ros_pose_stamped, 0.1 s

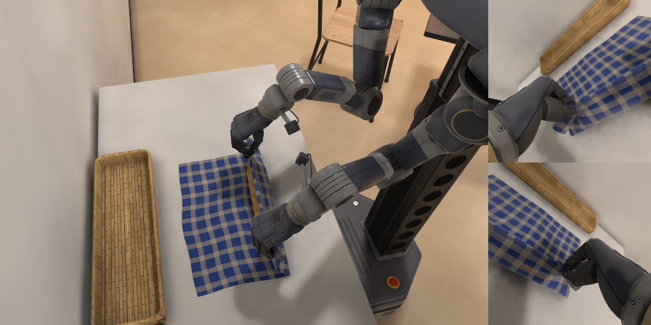R 447 -41 77, -1 1 -100, 100 -5 -1, 0, tips 15 38 125, 22 50 126, 5 48 125, -12 47 122, -28 49 109. L 462 217 76, -1 0 -100, -100 5 1, 0, tips 15 -39 125, 20 -51 126, 4 -48 125, -12 -47 122, -28 -49 110. Base. Camera 606 608 904, -14 -59 -79, -97 23 0
right_pose: {position: {x: 0.4471, y: -0.0409, z: 0.0768}, orientation: {x: -0.724, y: -0.690, z: 0.000, w: 0.004}}
right_gripper: {position: 0.0000}
right_thumb: {thumb_x: 0.0152, thumb_y: 0.0378, thumb_z: 0.1245}
right_index: {index_x: 0.0225, index_y: 0.0497, index_z: 0.1255}
right_middle: {middle_x: 0.0047, middle_y: 0.0481, middle_z: 0.1250}
right_ring: {ring_x: -0.0125, ring_y: 0.0474, ring_z: 0.1216}
right_little: {little_x: -0.0278, little_y: 0.0490, little_z: 0.1090}
left_pose: {position: {x: 0.4616, y: 0.2174, z: 0.0761}, orientation: {x: 0.689, y: -0.724, z: -0.003, w: 0.002}}
left_gripper: {position: 0.0000}
left_thumb: {thumb_x: 0.0145, thumb_y: -0.0387, thumb_z: 0.1250}
left_index: {index_x: 0.0205, index_y: -0.0509, index_z: 0.1258}
left_middle: {middle_x: 0.0040, middle_y: -0.0478, middle_z: 0.1253}
left_ring: {ring_x: -0.0125, ring_y: -0.0469, ring_z: 0.1220}
left_little: {little_x: -0.0276, little_y: -0.0493, little_z: 0.1096}
base: {forward: 0.0000, left: 0.0000, turn_left: 0.000}

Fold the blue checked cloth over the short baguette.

right_pose: {position: {x: 0.4694, y: -0.0421, z: 0.0677}, orientation: {x: -0.724, y: -0.689, z: -0.002, w: 0.003}}
right_thumb: {thumb_x: 0.0164, thumb_y: 0.0532, thumb_z: 0.1193}
right_index: {index_x: 0.0204, index_y: 0.0403, index_z: 0.1222}
right_middle: {middle_x: 0.0048, middle_y: 0.0449, middle_z: 0.1235}
right_ring: {ring_x: -0.0124, ring_y: 0.0478, ring_z: 0.1219}
left_pose: {position: {x: 0.4819, y: 0.2165, z: 0.0674}, orientation: {x: 0.690, y: -0.724, z: -0.002, w: -0.001}}
left_thumb: {thumb_x: 0.0168, thumb_y: -0.0566, thumb_z: 0.1186}
left_index: {index_x: 0.0196, index_y: -0.0396, index_z: 0.1218}
left_middle: {middle_x: 0.0039, middle_y: -0.0442, middle_z: 0.1231}
left_ring: {ring_x: -0.0125, ring_y: -0.0476, ring_z: 0.1219}
left_little: {little_x: -0.0279, little_y: -0.0501, little_z: 0.1096}
